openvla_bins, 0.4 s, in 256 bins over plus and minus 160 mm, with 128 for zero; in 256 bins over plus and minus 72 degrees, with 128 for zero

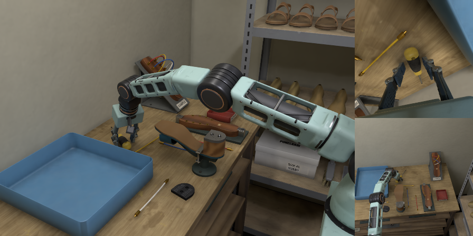R -201 81 1242, -20 63 75, -88 22 -42, 56. Base. Camera 657, 0 -89 -45

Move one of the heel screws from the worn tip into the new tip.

132 100 111 127 127 126 33 128 128 128
